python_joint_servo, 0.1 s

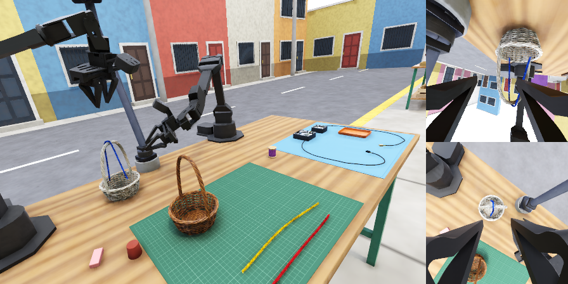R joints 66 -3 76 18 112 43, 134 -163 322, -30 1 -95, -46 87 16, 39. L joints 66 18 104 80 52 -105, 118 -46 146, -53 -73 -44, 83 -55 -10, 56. Camera 770 -407 390, -64 69 -35, 76 65 -10
right.servo_j([1.153, -0.046, 1.325, 0.306, 1.959, 0.746])
right.gripper.move(0.039)
left.servo_j([1.149, 0.314, 1.815, 1.395, 0.912, -1.837])
left.gripper.move(0.056)

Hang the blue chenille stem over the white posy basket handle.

finish()
